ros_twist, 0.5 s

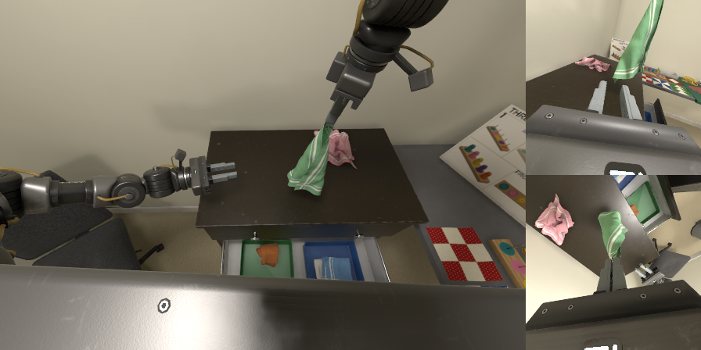R 459 -129 763, 7 12 -99, -92 39 -1, 1. L 467 113 535, 29 -95 -9, -95 -30 1, 26. Base. Camera 120 3 1050, 54 2 -84, 4 -100 0

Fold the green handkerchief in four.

right_twist: {linear: {x: -0.004, y: 0.003, z: -0.001}, angular: {x: -0.03, y: -0.06, z: 0.55}}
right_gripper: {position: 0.000}
left_twist: {linear: {x: 0.012, y: -0.003, z: -0.003}, angular: {x: -0.01, y: 0.01, z: -0.09}}
left_gripper: {position: 0.026}
cmd_vel: {linear: {x: 0.000, y: 0.000}, angular: {z: 0.000}}
